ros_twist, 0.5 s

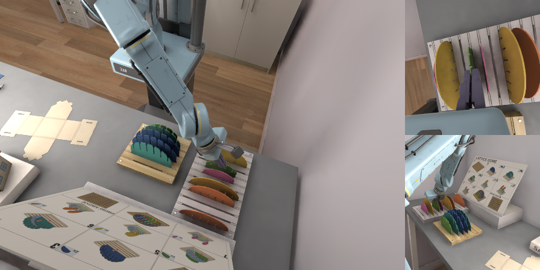R 462 467 864, 0 57 -82, 100 0 0, 1. Camera 779 448 1447, -56 -10 -82, -33 94 11

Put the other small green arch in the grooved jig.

twist: {linear: {x: 0.000, y: 0.000, z: 0.017}, angular: {x: 0.00, y: 0.00, z: 0.00}}
gripper: {position: 0.000}
